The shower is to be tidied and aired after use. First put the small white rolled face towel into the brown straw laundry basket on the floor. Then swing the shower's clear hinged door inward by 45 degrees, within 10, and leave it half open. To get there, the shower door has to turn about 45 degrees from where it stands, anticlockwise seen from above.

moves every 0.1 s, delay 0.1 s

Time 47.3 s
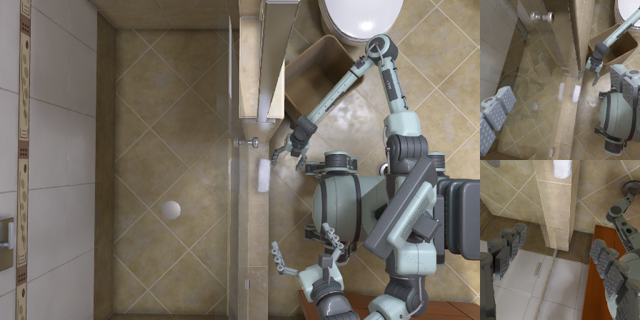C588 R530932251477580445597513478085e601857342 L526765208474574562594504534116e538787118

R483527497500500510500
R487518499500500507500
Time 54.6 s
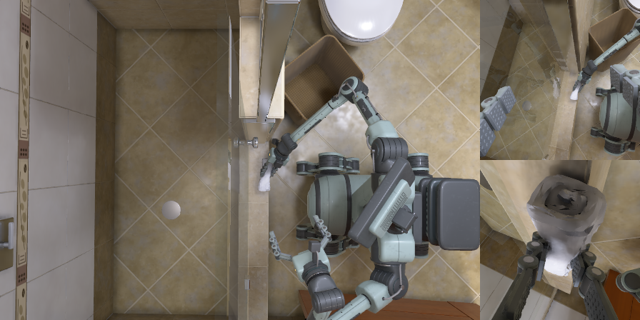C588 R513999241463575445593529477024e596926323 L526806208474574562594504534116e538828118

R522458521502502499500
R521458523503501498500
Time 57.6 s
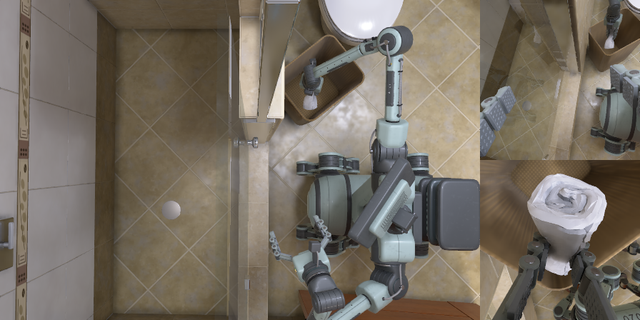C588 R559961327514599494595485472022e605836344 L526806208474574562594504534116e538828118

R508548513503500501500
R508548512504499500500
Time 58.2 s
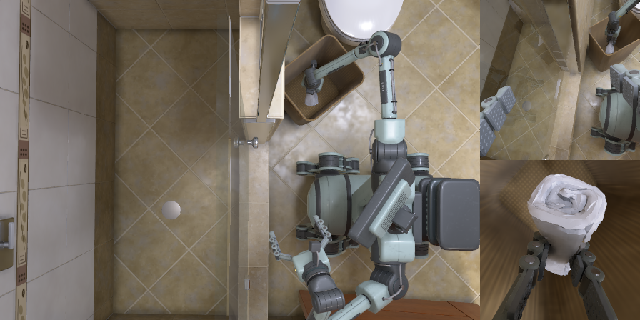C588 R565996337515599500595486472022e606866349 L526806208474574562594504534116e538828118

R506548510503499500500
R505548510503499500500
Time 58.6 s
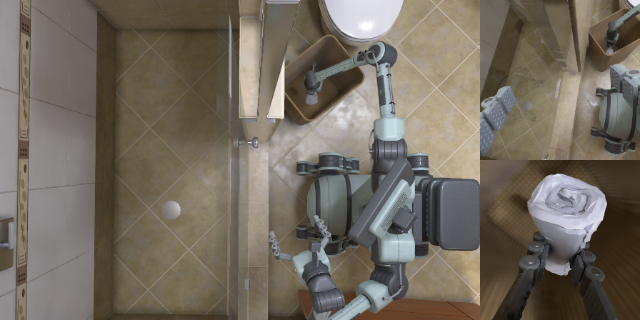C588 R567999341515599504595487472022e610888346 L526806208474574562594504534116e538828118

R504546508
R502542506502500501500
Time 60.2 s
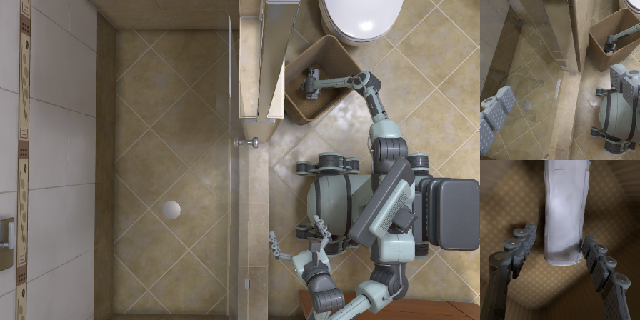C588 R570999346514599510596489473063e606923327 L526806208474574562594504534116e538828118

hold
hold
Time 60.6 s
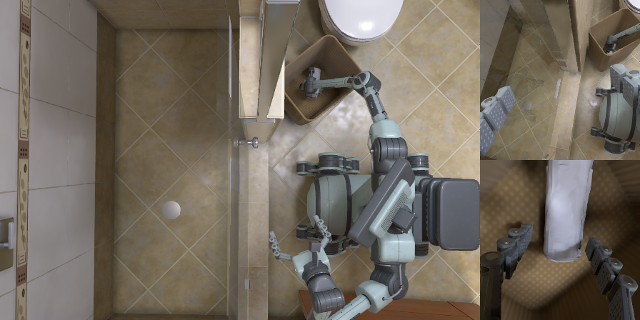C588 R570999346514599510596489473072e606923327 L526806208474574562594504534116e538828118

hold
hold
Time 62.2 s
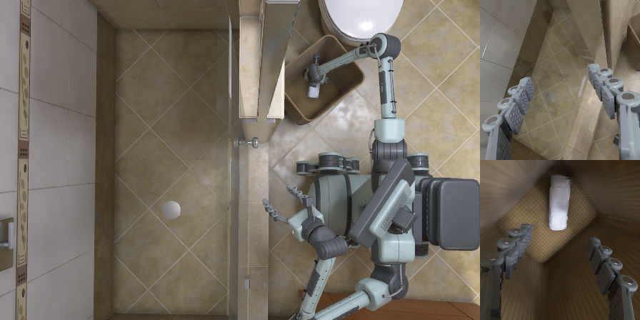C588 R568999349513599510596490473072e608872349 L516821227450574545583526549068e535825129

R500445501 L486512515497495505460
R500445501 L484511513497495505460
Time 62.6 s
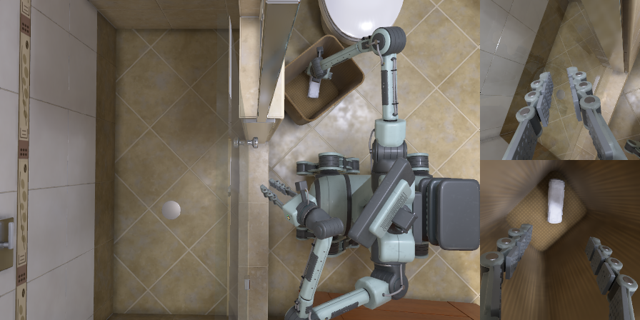C588 R568975349514599510596490473072e602844346 L509826233442572537577535553015e534823136

R500452499 L484508508498496504500
R500459499 L488505505498498503500
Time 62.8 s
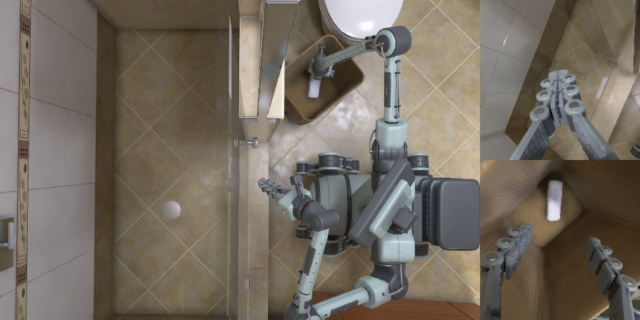C588 R568963349514599510596490473072e602832342 L505829236438571534574538556000e534823138

R501470500 L493502502
R500480500 L498501501
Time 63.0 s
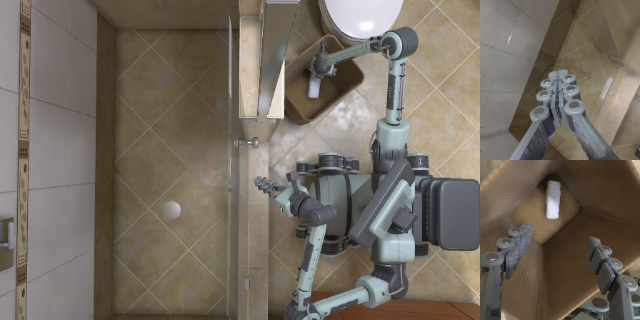C588 R568955348514599510596489473072e604824338 L503829237436570532572540556000e533823140

R500490500
Re498497498
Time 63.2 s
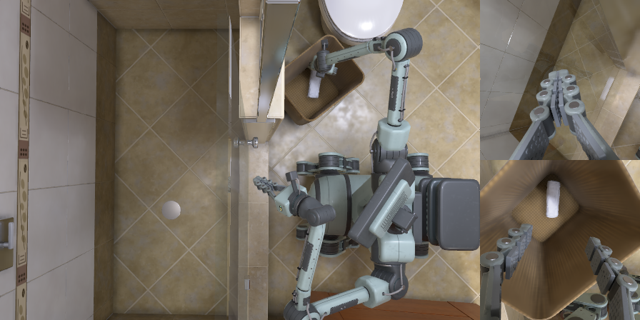C588 R568952348514599510596489473072e606820336 L503830237436570532572540556000e533823140

R500500500500501500500
hold
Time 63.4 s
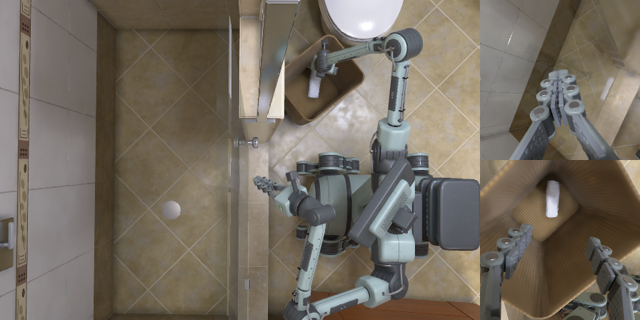C588 R568951348514599510596489473072e605819336 L503830237436570532572540556000e533823140

hold
L497500500500499500500
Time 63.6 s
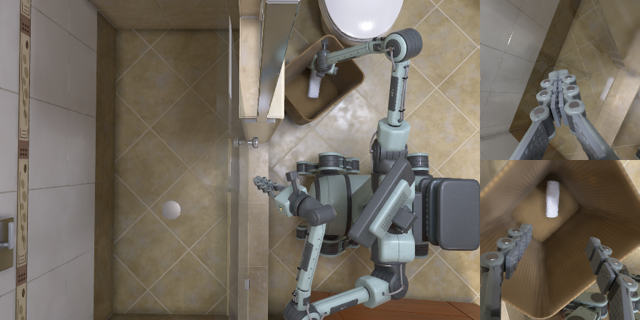C588 R568951348514599510596489472072e605819336 L503830237436570532572540556000e533823140

L494500500
L492500500
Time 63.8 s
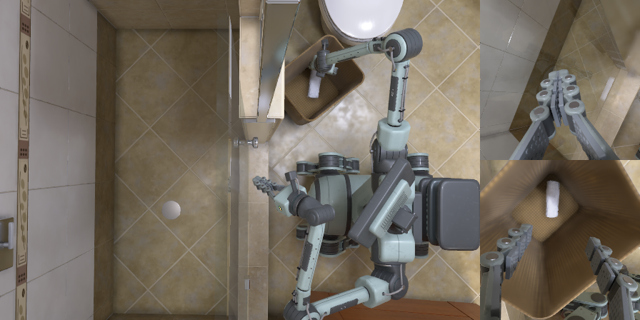C588 R568951348514599510596489472072e605819336 L502830237436570532572540556000e533823140

L491500500
L490500500
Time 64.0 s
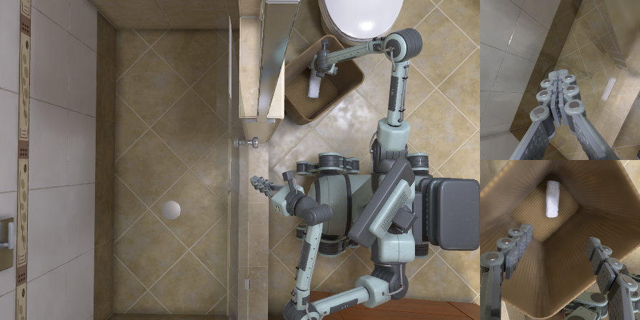C588 R568951348514599510596489472072e605819336 L501830237436570532572541556000e533823141

L489500500
L486500500500499501500
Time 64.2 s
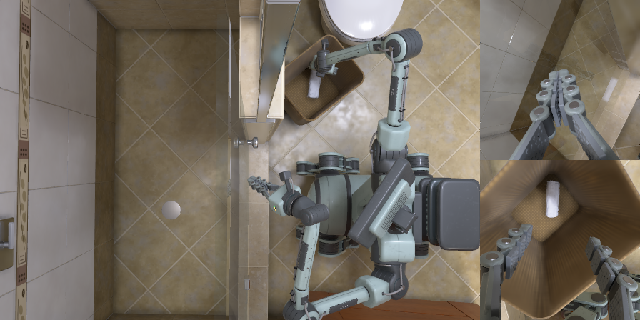C588 R569951348514599510596489472072e605819336 L498830237436570532572540556000e533824141

L481500500499497502500
L476500500499496502500
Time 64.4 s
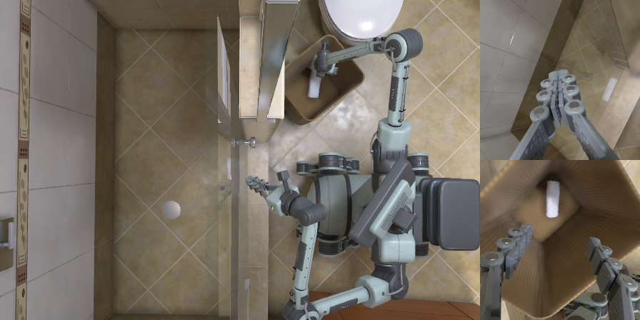C588 R569951348514599510596489472072e605819336 L496830237436570531572541556000e533824141

L475500499499497502500
L475500499499497502500
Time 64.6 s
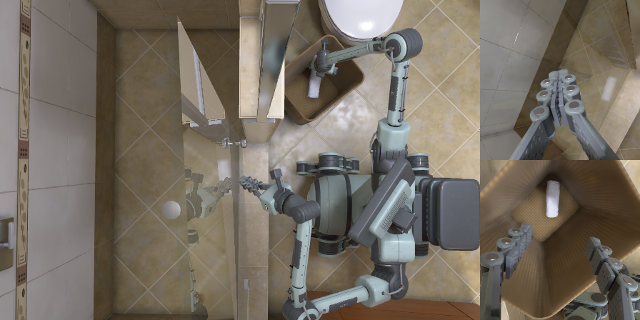C588 R568951348514599510596489472072e605819336 L491830237434569528569542558000e532824142

L474500499498497502500
L473500498498496502500
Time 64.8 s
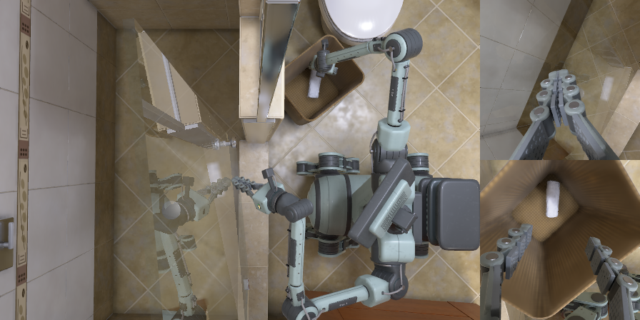C588 R568951348514599510596489472072e605819336 L485830237432569526568544559000e532824143

L472500496499496502500
L473500496499496502500
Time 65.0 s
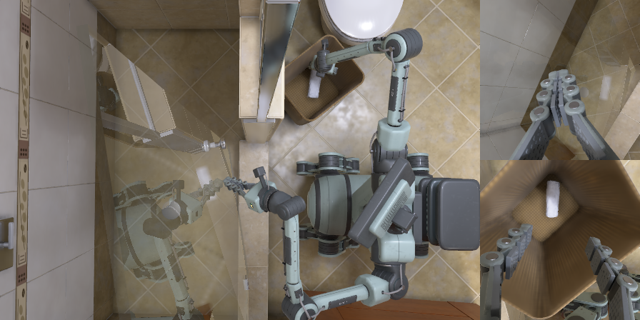C588 R568951348514599510596489472072e605819336 L479830236431568523565546561000e532824145

L473500495498496502500
L473500495498497502500
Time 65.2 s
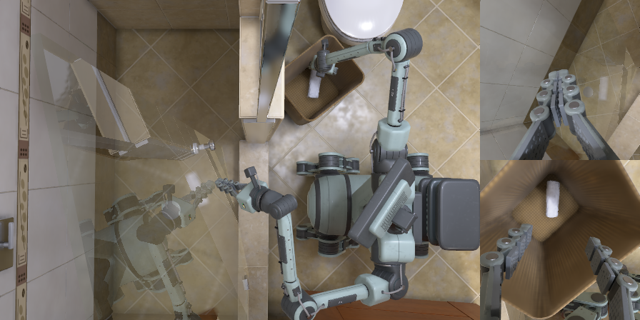C588 R568951348514599510596489472072e605819336 L474830235430568521563547562000e532824147

L473500494499497502500
L474500493499496502500
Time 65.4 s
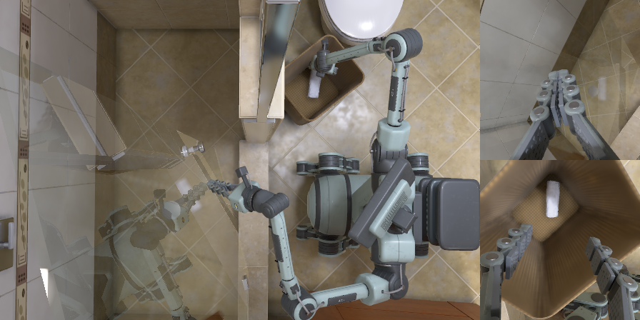C588 R568951348514599510596489472072e605819336 L468830234428567518561549562000e531824148

L474501492498496502500
L474500491498497502500
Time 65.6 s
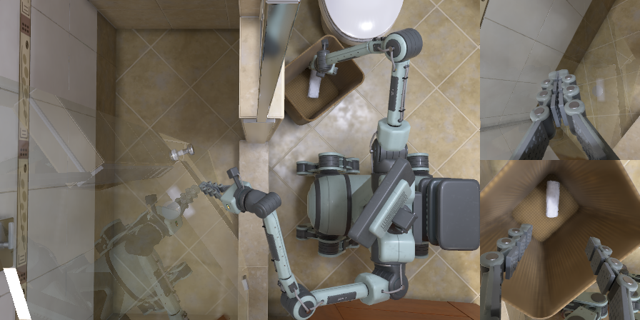C588 R568951348514599510596489472072e605819336 L461830232426566515558550564000e531825150

L474500491499496502500
L474500490499496502500
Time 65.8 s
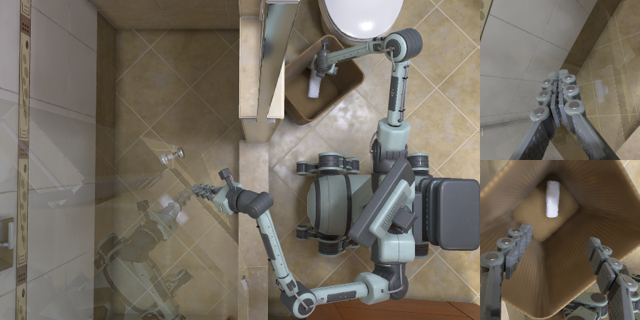C588 R568951348514599510596489472072e605819336 L457830231425566513556552564000e531825151

L475500490498497502500
L476500489498497502500
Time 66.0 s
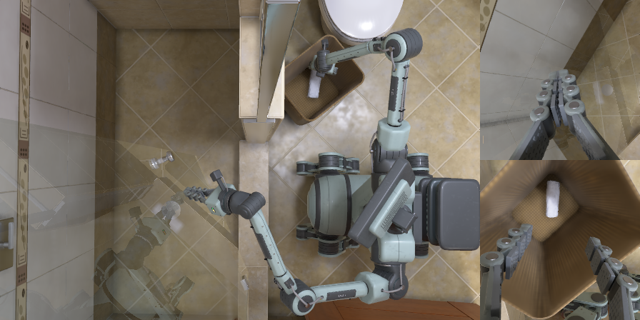C588 R568951348514599510596489472072e605819336 L451830229424565510554553566000e531825153

L477501489499496502500
L478500489499496502500
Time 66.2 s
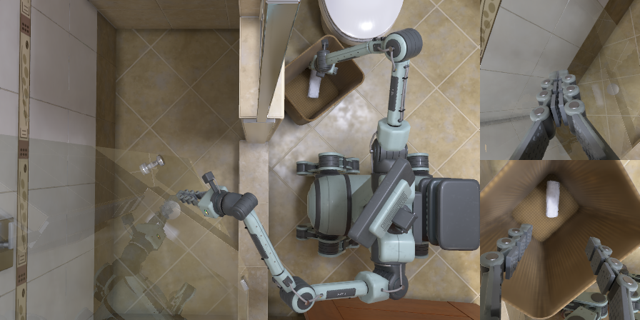C588 R568951348514599510596489472072e605819336 L444830226423564506551555566000e531826155

L479500489498497502500
L481500489498497502500
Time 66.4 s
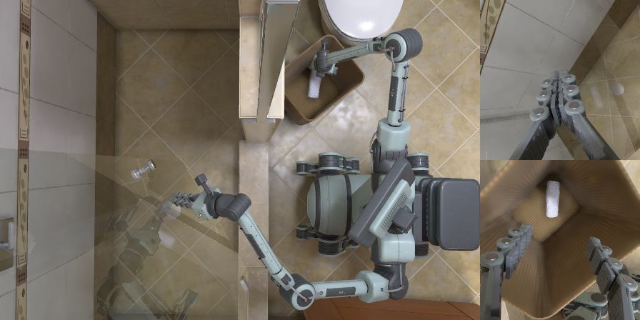C588 R568951348514599510596489472072e605819336 L439830223422563503548556567000e530826156

L483501489499497502500
L484500489499498502500
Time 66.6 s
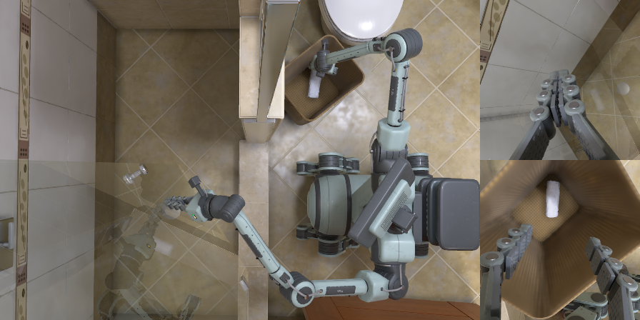C588 R568951348514599510596489472072e605819336 L435830221421562500546558568000e530826158

L484500490499498501500
L485500490499498501500
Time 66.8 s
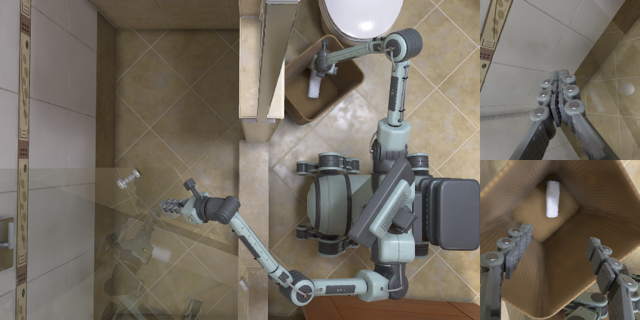C588 R568951348514599510596489472072e605819336 L432830219421561499544559568000e530827159

L486500491499498502500
L488500491499498502500
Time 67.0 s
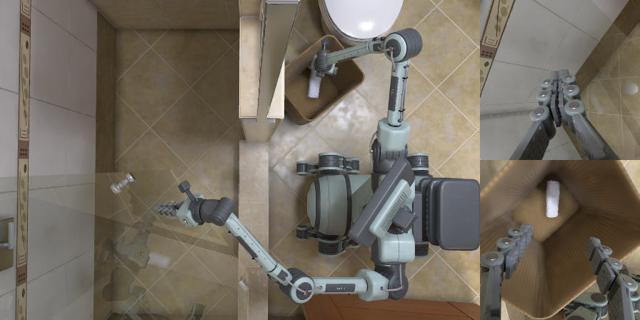C588 R568951348514599510596489472072e605819336 L429830217420561497543559568000e530827161

L489500491499498501500
L490500492499498501500
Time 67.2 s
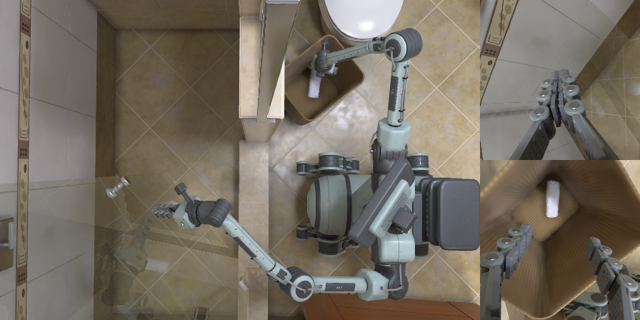C588 R568951348514599510596489472072e605819336 L425830214420559495541561568000e530828162

L491500493499498501500
L492500493
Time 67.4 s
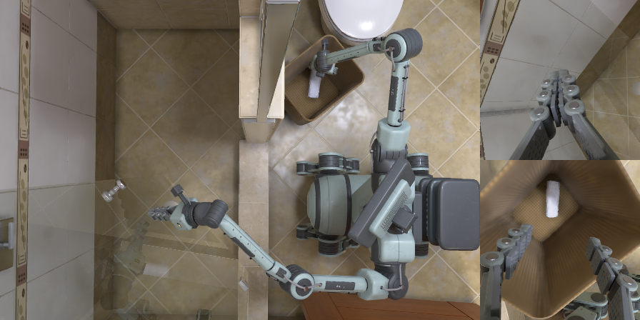C588 R568951348514599510596489472072e605819336 L423830213419559493539562568000e530828163

L492500494500499501500
L493500494500498501500
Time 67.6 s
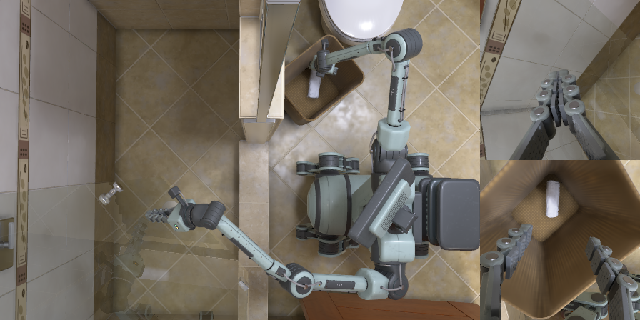C588 R568951348514599510596489472072e605819336 L421830211419558493538562569000e530828164

L494500495
L496500496
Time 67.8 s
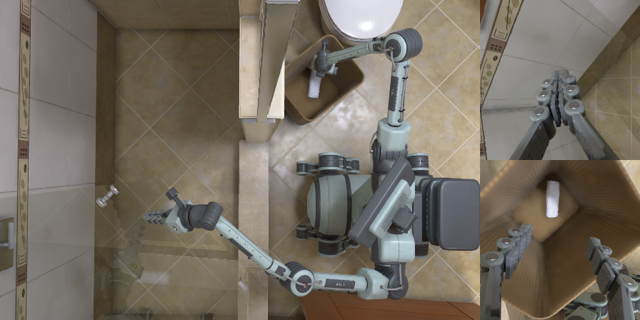C588 R568951348514599510596489472072e605819336 L420830210419558491537562569000e530828165

L496500497499499500500
L497500498
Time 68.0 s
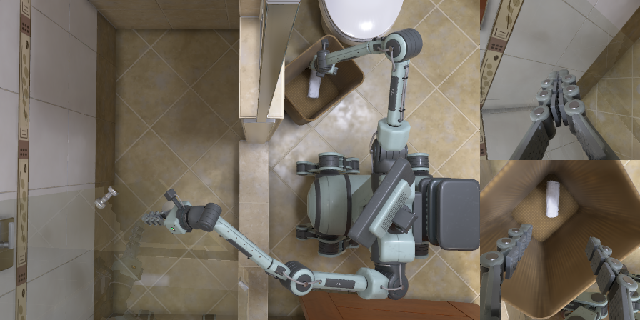C588 R568951348514599510596489472072e605819336 L419830209419558491537562569000e530828166

L498500498
L499500498500500501500
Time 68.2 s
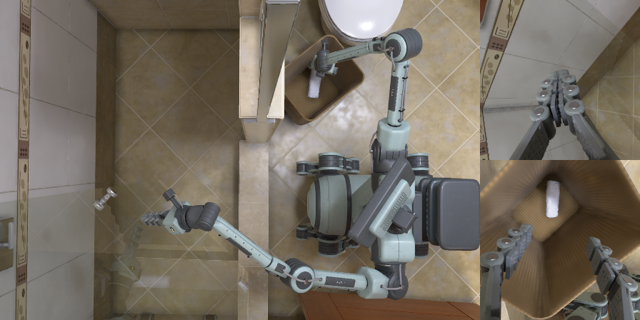C588 R568951348514599510596489472072e605819336 L418830209419558490536563569000e530828168

hold
hold
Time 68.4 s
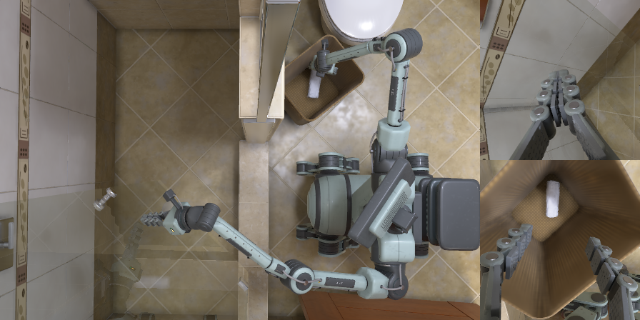C588 R568951348514599510596489472072e605819336 L418830208419557490536563569000e530829167

L508499503
L519498506500500500540
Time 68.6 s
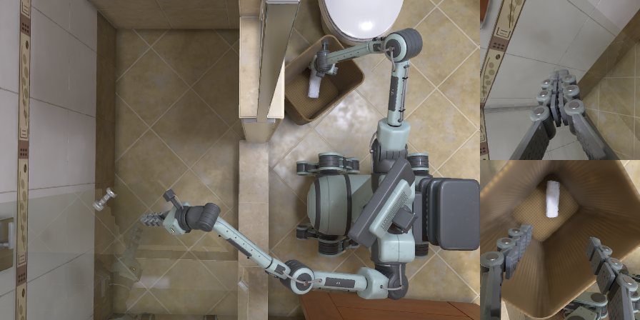C588 R568951348514599510596489472072e605819336 L418830208419557490536563569000e530829167

L531496509500500500540
L540496511500500499540
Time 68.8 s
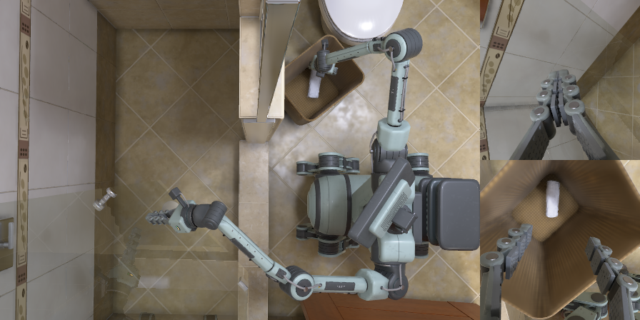C588 R568951348514599510596489472072e605819336 L422830210418557490536563569000e530828163

L545496512500500499540
L546496513500500499540
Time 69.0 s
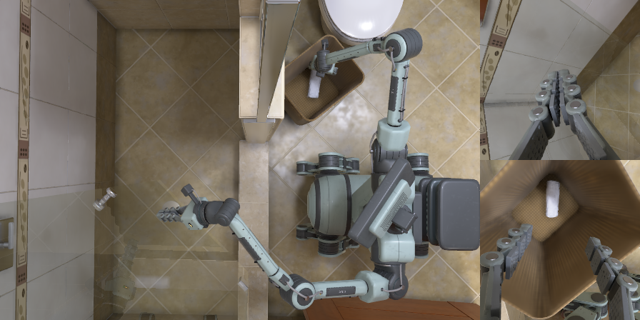C588 R568951348514599510596489472072e605819336 L431829212418557490536563569000e531826157

L546496513500500499540
L546496514500500499540
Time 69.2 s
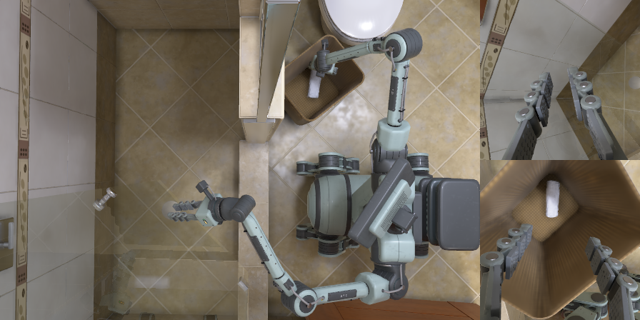C588 R568951348514599510596489472072e605819336 L444828215418557490536563569030e532824152

L546496513500500499540
L545496513500500499540
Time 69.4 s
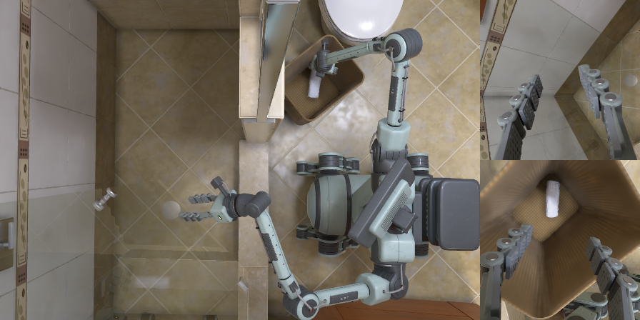C588 R568951348514599510596489472072e605819336 L454827218418557490536563569058e533822150

L538496511500500499540
L531497509500499499537
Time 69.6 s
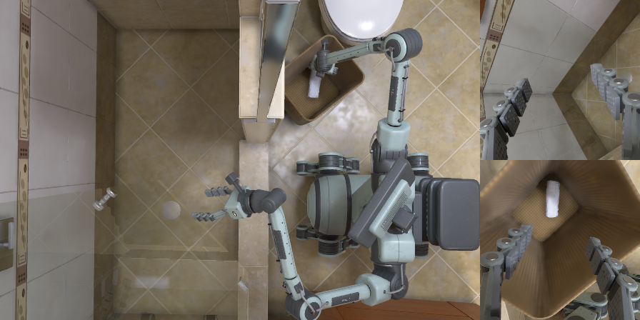C588 R568951348514599510596489472072e605819336 L461826220418557490536563569080e534820149

L523498507
L516498505
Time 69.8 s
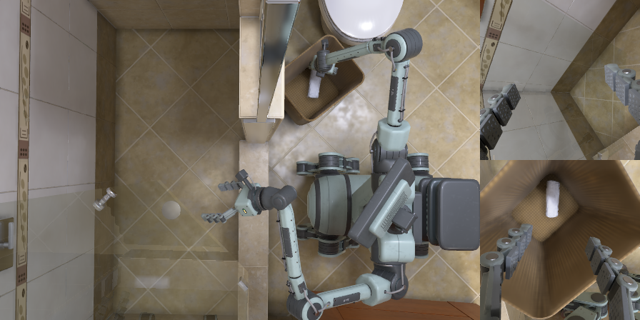C588 R568951348514599510596489472072e605819336 L468825222418557490536563569107e535818149

hold
L502500501
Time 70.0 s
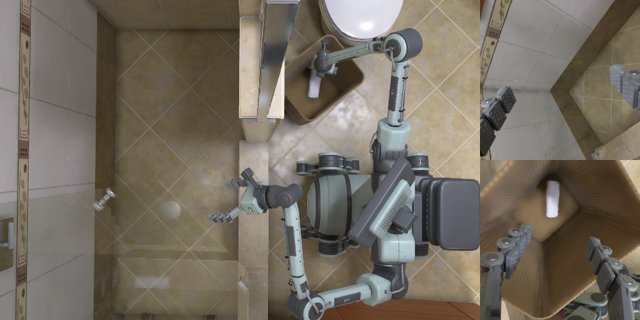C588 R568951348514599510596489472072e605819336 L472825223418557490535563569116e536817150

hold
hold
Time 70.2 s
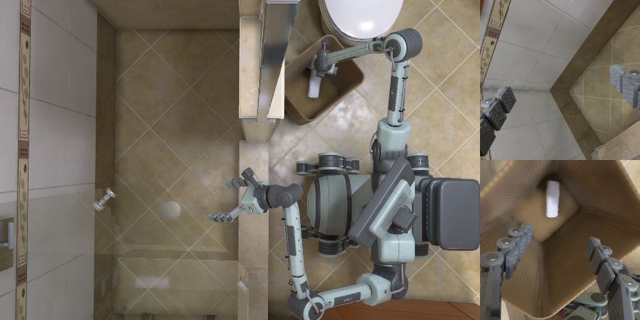C588 R568951348514599510596489472072e605819336 L473825223419557490536563569116e536817150

hold
hold
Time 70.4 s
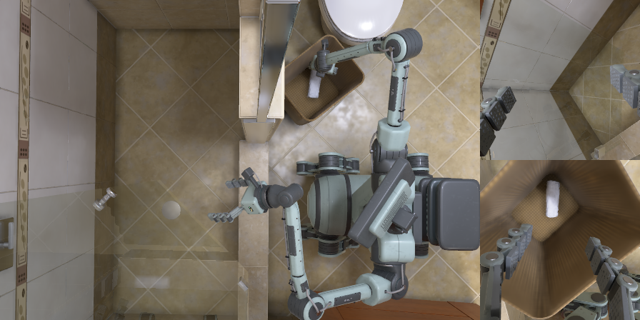C588 R568951348514599510596489472072e605819336 L473825223419557490536563569116e536817150

hold
hold
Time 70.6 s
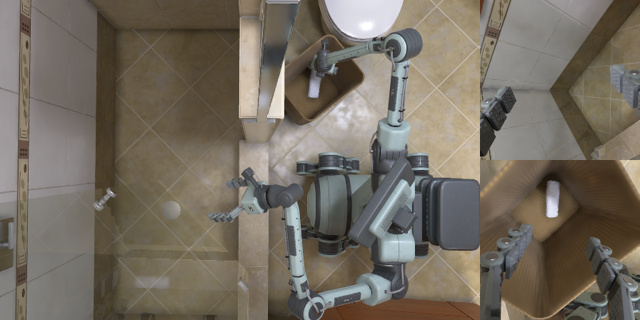C588 R568951348514599510596489472072e605819336 L473825223419557490536563569116e536817150

hold
hold
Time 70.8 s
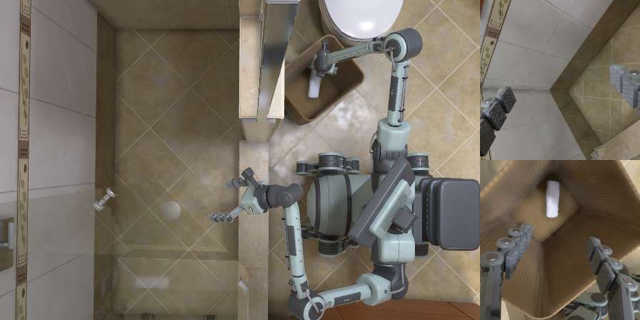C588 R568951348514599510596489472072e605819336 L473825223419557490536563569116e536817150

hold
hold
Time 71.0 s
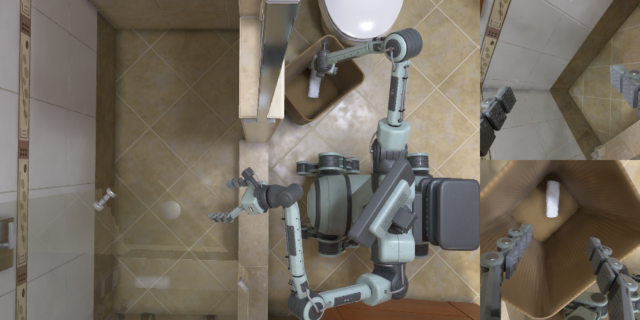C588 R568951348514599510596489472072e605819336 L473825223419557490536563569116e536817150

done
